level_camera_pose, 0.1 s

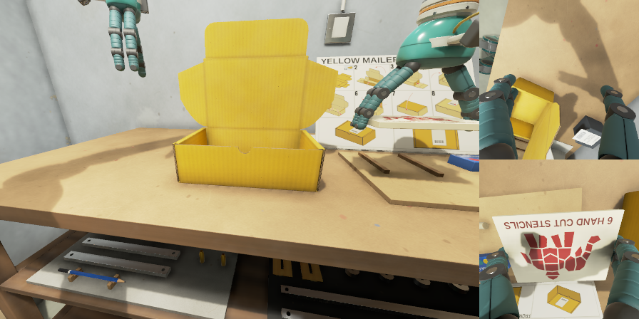R 295 51 318, 1 100 0, -98 1 20, 126, tips 0 -82 141, 12 82 141, -12 83 141. L -225 -51 441, 0 100 0, -29 0 96, 126, tips 0 75 145, 12 -74 147, -12 -74 147. Base. Head 10 20. Camera 158, 0 34 94, 100 0 0
R574513329501600500402501520126t500500500i500500500m500500500 L444487360500600500471500596126t500500500i500500500m500500500 B500500500 E500500

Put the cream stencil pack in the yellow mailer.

R569512329501600500402501518126t500514506i500485506m500492504 Lt500499500m500500501
